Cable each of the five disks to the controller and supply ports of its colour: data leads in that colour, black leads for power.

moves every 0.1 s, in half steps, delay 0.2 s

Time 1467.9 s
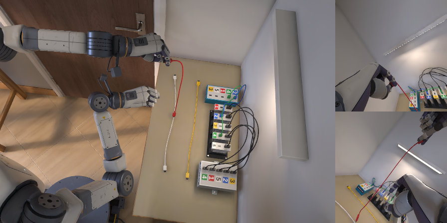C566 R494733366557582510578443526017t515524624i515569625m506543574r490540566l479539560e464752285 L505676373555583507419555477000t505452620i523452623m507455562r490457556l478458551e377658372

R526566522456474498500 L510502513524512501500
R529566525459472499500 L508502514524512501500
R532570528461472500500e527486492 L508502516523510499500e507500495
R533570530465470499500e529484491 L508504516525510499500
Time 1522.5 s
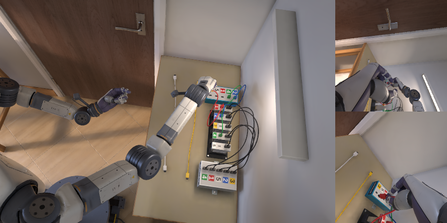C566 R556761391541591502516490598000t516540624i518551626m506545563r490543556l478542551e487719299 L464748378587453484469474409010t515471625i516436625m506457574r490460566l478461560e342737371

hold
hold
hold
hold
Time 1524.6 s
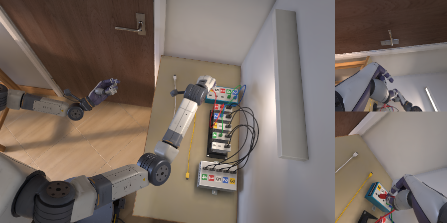C566 R554761392541591503515490598000t516540624i518551626m506545563r490543556l478542551e497730294 L450748391588453499485474405010t515471625i516436625m506457574r490460566l478461560e331737365

R530502443500510500500 B501493524
R529500442500510500500 B501493524
R526498440500510500500 B501493524
R528500444498510501500 B501494523
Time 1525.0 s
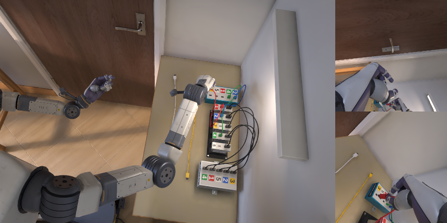C566 R554760393542591503515490598000t516540624i518551626m506545563r490543556l478542551e501732293 L444748396588453505492474404010t515471625i516436625m506457574r490460566l478461560e327737361

R527502449498508501500 B501494522
R526500451500508500500 B501494521
R524500452500508500500 B500494519
R522500457500508500500 B500495518
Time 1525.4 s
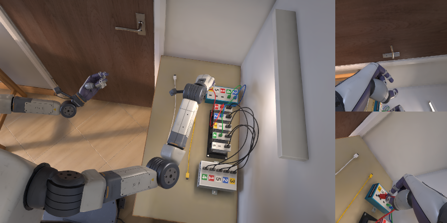C566 R554760393541591503514490598000t516540624i518551626m506545563r490543556l478542551e505732292 L438748400588453511498474404010t515471625i516436625m506457574r490460566l478461560e323737357

R521498460500508500500 B501495517
R517500466500506500500 B500496515
R516502470500504500500 B500496513
R515500473500504500500 B500497511
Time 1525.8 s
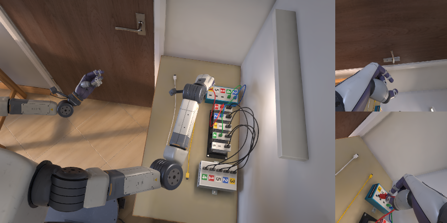C566 R553760394541591503515490598000t516540624i518551626m506545563r490543556l478542551e508732291 L433748402587453516503474404010t515471625i516436625m506457574r490460566l478461560e320737353

R513498478500504500500 B500498509
R509500484 B500498507
R505502490500502500500 B500498505
R504502494
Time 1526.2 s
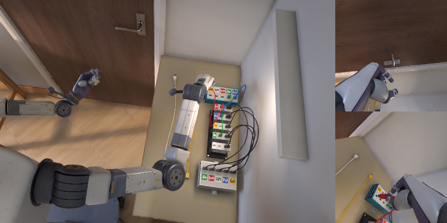C566 R553760393541591503514490598000t516540624i518551626m506545563r490543556l478542551e509732290 L430748403586453518506474404010t515471625i516436625m506457574r490460566l478461560e319737352

hold
hold
hold
hold
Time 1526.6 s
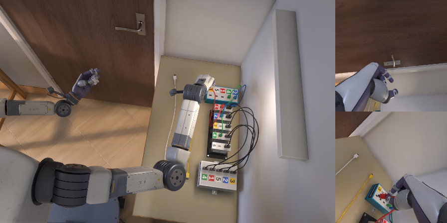C566 R554761393541591503514490598000t516540624i518551626m506545563r490543556l478542551e510732290 L430748404586453519506474404010t515471625i516436625m506457574r490460566l478461560e319737351

hold
hold
R519502504500498494500
R538502509500496489500
R562504515498494484500
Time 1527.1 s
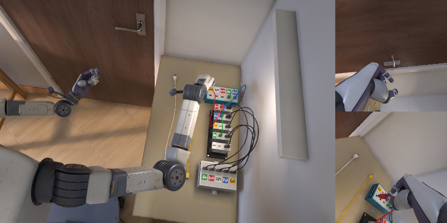C566 R555761394543590504514490599000t516540624i518551626m506545563r490543556l478542551e510732290 L430748404586453519506474404010t515471625i516436625m506457574r490460566l478461560e319737351

R576510518498492477500
R590516521496490474500
R588526522497490475500
R568544514500494483500
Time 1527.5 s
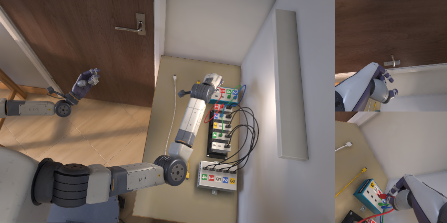C566 R569762397554584504507490599000t516540624i518551626m506545563r490543556l478542551e511728296 L430748404586453519507474404010t515471625i516436625m506457574r490460566l478461560e319737351

R540562508501496491500
R516562502
R507544502
R500524500
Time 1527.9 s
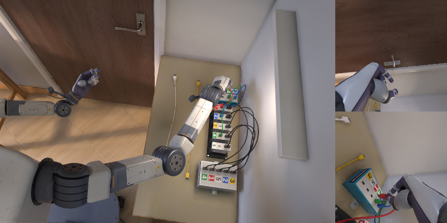C566 R580772399561579506503490599000t516540624i518551626m506545563r490543556l478542551e508727303 L430748404586453519507474404010t515471625i516436625m506457574r490460566l478461560e319737351

R500508500
hold
hold
hold
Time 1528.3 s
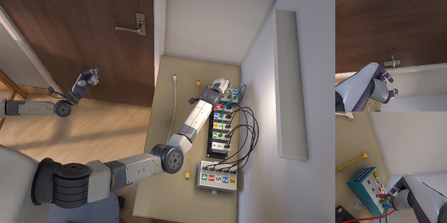C566 R580776399561579506503490599000t516540624i518551626m506545563r490543556l478542551e508728304 L430748404586453519506474404010t515471625i516436625m506457574r490460566l478461560e319737351

R501504502498502501500
R501508502496504501500
R501508502
R500506500
R500504500
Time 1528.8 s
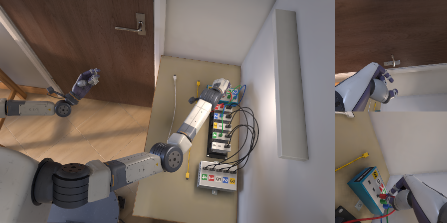C566 R580777399560580504505492600000t516540624i518551626m506545563r490543556l478542551e507728306 L430748404586453519506474404010t515471625i516436625m506457574r490460566l478461560e319737351

R500504500
R500504500
R500506500
R500508500
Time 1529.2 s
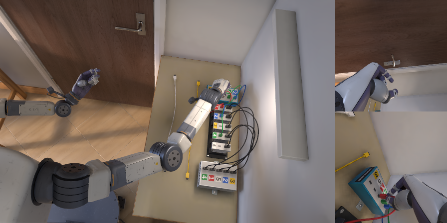C566 R580777399560580504505492600000t516540624i518551626m506545563r490543556l478542551e507728306 L430748403586453519506474404010t515471625i516436625m506457574r490460566l478461560e319737351

R502508499
hold
hold
hold
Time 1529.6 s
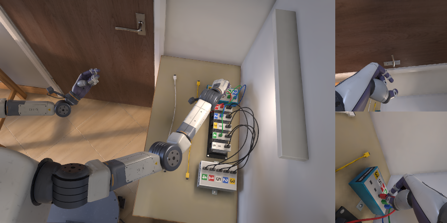C566 R580778399560580504505492600000t516541624i518551626m506545563r490543556l478542551e506728307 L429748403586453519506474404010t515471625i516436625m506457574r490460566l478461560e319737351

hold
hold
R499514498
R499520498
R499524496
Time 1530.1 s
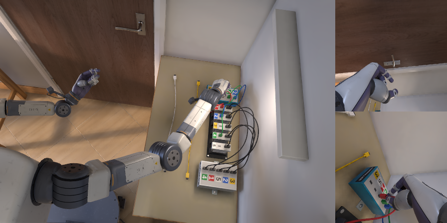C566 R580778399560580504505491600000t516541624i518551626m506545563r490543556l478542551e506728307 L429748403586453519506474404010t515471625i516436625m506457574r490460566l478461560e319737351

R500530496
R500534496
R500534496
hold
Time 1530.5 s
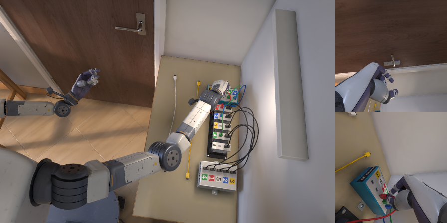C566 R580780399561579504505491599000t516541624i518551626m506545563r490543556l478542551e506728307 L429748403586453519506474404010t515471625i516436625m506457574r490460566l478461560e319737351

hold
hold
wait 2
R501510497498500501500
R500498500500500500500
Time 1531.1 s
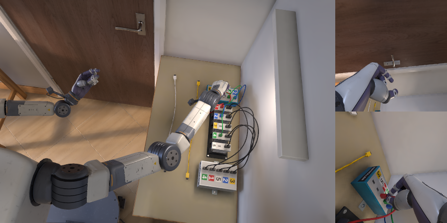C566 R580780399561579505505490599000t516541624i518551626m506545563r490543556l478542551e506728307 L429748403586453519506474404010t515471625i516436625m506457574r490460566l478461560e319737351

hold
R500502500
Rt500510496i501489495m500500502r500499502l500500501
Rt499498499i498503499m500499506r500499503l500499503
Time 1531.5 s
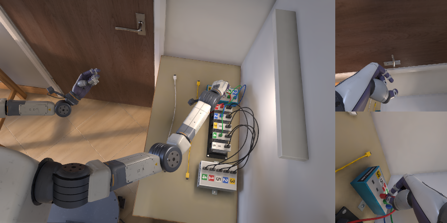C566 R580779399561579505505490599000t516541624i518551626m506545563r490543556l478542551e506729306 L430748404586453519506474404010t515471625i516436625m506457574r490460566l478461560e319737351

Rt499489500i498512500m500497509r500498508l500499505
Rt500487501i498514500m500499508r500499505l500499504
Rt500488501i498513500
Rt500495500i499505500r500500502l500500502
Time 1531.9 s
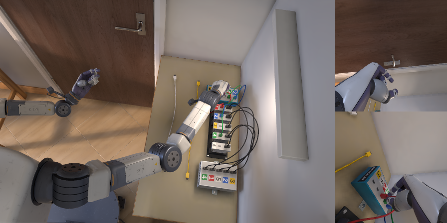C566 R580780399561579505505490599000t515535624i516558625m507543570r490541561l478540555e506729306 L430748404586453519506474404010t515471625i516436625m506457574r490460566l478461560e319737351

Rt500499500m500501502
R498498501t500501500i500498500r500500502l500500502
R484494502r500500502
R465488503i500499500
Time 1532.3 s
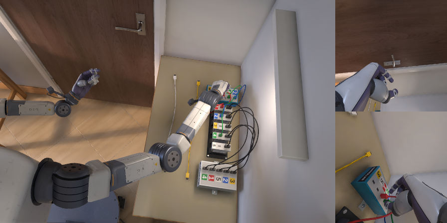C566 R580780399561579505505490599012t515528624i515566625m507544574r490541564l478540557e506729306 L430748404586453519506474404010t515471625i516436625m506457574r490460566l478461560e319737351

R442478505r500499501l501499501
R424470504l501499501
R405460503
R392454499
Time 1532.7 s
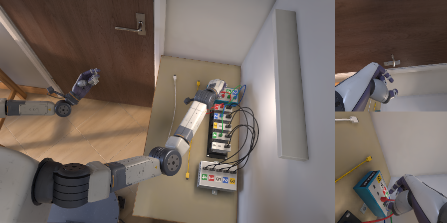C566 R571776400561579505505490599011t515529624i515565625m507544575r490541566l478540559e506733300 L430748404586453519506474404010t515471625i516436625m506457574r490460566l478461560e319737351

R383454496501508504500
R379464491505518509500
R380480491510530513500
R387494490511538517500
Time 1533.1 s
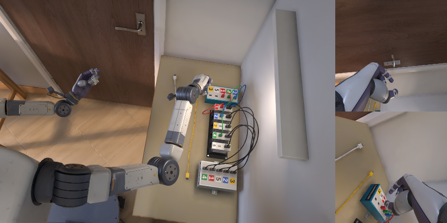C566 R550768400560580504508489599011t515529624i515565625m507544575r490540566l479539559e502740294 L430748403586453519506474404010t515471625i516436625m506457574r490460566l478461560e319737351

R388504492514542518500
R389508492517542517500
R389510490520540514500
R390508487522538513500
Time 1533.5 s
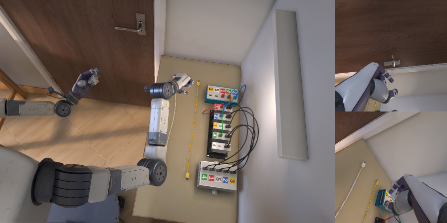C566 R526766397551586497534482592011t515529624i515565625m507544575r490540566l479539559e488751297 L430748404586453519506474404010t515471625i516436625m506457574r490460566l478461560e319737351

R398506486521532511500
R413504487518526508500
R434504489515520505500
R452504493510516503500
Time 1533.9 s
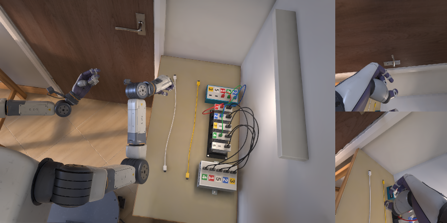C566 R505768395543590500557473577011t515529624i515565625m507544575r490540566l479539559e471759298 L430748404586453519506474404010t515471625i516436625m506457574r490460566l478461560e319737351

R473502498505508502500
hold
R500500500500500500500
hold
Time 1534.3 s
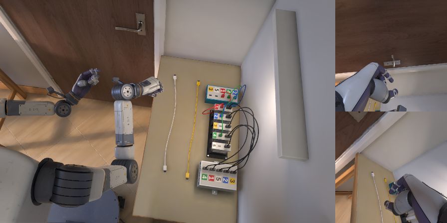C566 R496768394542591502564469570011t515529624i515565625m507544575r490540566l479539559e466761298 L430748404586453519506474404010t515471625i516436625m506457574r490460566l478461560e319737351

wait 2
B500501496
B500504486
B500507472
B500511457
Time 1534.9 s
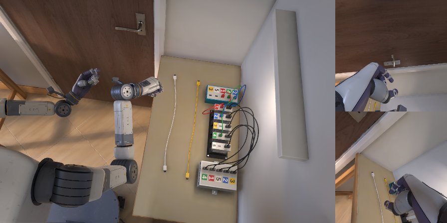C566 R497768393542591501565469569011t515529624i515565625m507544575r490540566l479539559e466761297 L430748403586453518506474404010t515471625i516436625m506457574r490460566l478461560e320737352

B500514444
B499517435
B498518430
B497518428
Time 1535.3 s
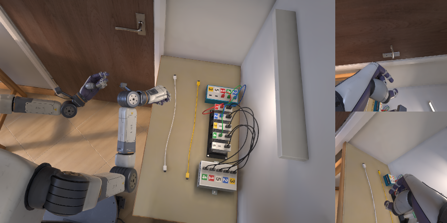C566 R509768377541591496574469560011t515529624i515565625m507544575r490540566l479539559e464761284 L445748396588453506492474404010t515471625i516436625m506457574r490460566l478461560e329737362

B496517429
B495516435
B495514443
B496511453
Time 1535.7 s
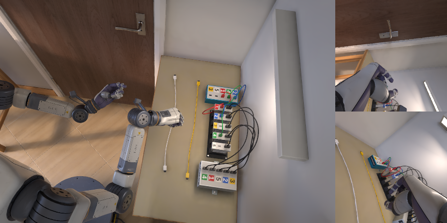C566 R523768347539591487585469543011t515529624i515565625m507544575r490540566l479539559e459761266 L463748380587453487472474408010t515471625i516436625m506457574r490460566l478461560e343737371

B497507467
B498504482
hold
hold
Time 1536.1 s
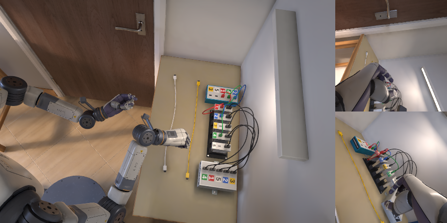C566 R527768328538591482590469532011t515529624i515565625m507544575r490540566l479539559e455761257 L473748368585453476461474412010t515471625i516436625m506457574r490460566l478461560e351737374

hold
hold
hold
hold
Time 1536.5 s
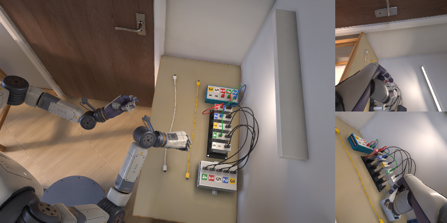C566 R527768328538591482590469532011t515529624i515565625m507544575r490540566l479539559e455761257 L473748368585453476460474412010t515471625i516436625m506457574r490460566l478461560e351737374

Rt500496501i500506501
Rt500484502i499519502
Rt500470501i500532500
Rt500466498i500533497
Rt500474496
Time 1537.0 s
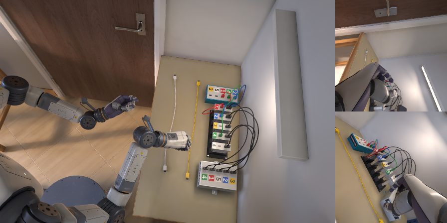C566 R527768328538591482590469531035t515513627i514584627m507544575r490540566l479539559e455761257 L473748368585453476460474412010t515471625i516436625m506457574r490460566l478461560e351737374

hold
hold
hold
hold
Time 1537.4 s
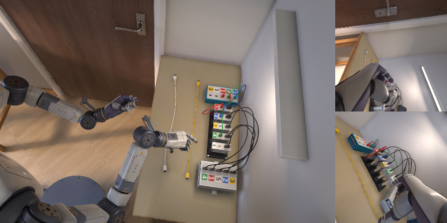C566 R527768328538591482590469531071t515488623i515605624m507544575r490540566l479539559e455761257 L473748368585453476460474412010t515471625i516436625m506457574r490460566l478461560e351737374

R492518490498504505500t500515502i500485502
R483536479494510513500t500517500i500483498
R471550464491518521500t500516496i500485495
R460552453488524524500t500511490i501487484e477508501
R446546444487530527500t501511484i501489485e490504491
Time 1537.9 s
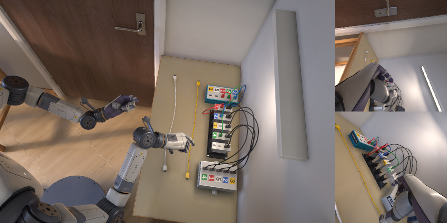C566 R525773325531592478593475528049t515502624i515589624m507544575r490540566l479539559e452762258 L473748368585453476460474412010t515471625i516436625m506457574r490460566l478461560e351737374

R438538440487534527500t501511487i501490490e490504491
R445542446487532522500t501513492i501490497e481508495
R459554460491524516500t500508498i500499499e473510498
R477552479495514508500t500504499i501494498m500499499r500500499l500500499
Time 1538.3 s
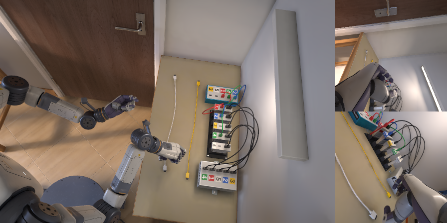C566 R513782313509594466599494509028t516517608i516575608m507544575r490540566l479539559e449763256 L473748368585453476460474412010t515471625i516436625m506457574r490460566l478461560e351737374

R490544491497506503500i500497500r499500500l500500501
R497526499
Rt501501500r500500501l500500501
Rt501504499i501496498r501500500l500500499
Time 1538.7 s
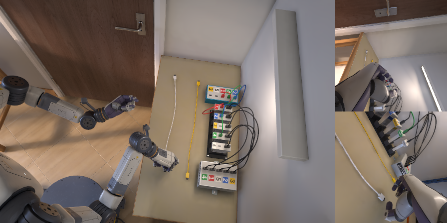C566 R508792309501593463600499500018t516523606i517569607m507543574r490540566l479539559e445765255 L473748368585453476460474412010t515471625i516436625m506457574r490460566l478461560e351737374

Rt501511497i502490496m500500497r500500497l501500497
R500500500t500501500i500501500m500500501r499500500l501500500
Rr500500501
hold
